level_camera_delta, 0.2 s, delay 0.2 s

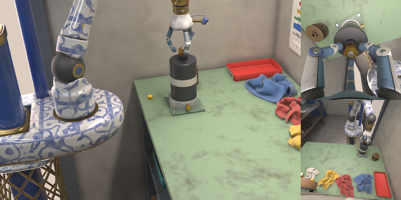R 82 672 1581, 1 100 1, -66 1 -75, 46, tips 0 -32 146, 27 15 146, -27 15 147. Base. Camera 926, -3 49 87, 100 7 0

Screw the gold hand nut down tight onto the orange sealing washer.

R500500500499417500500t500500500i500500500m500500500 B500500500
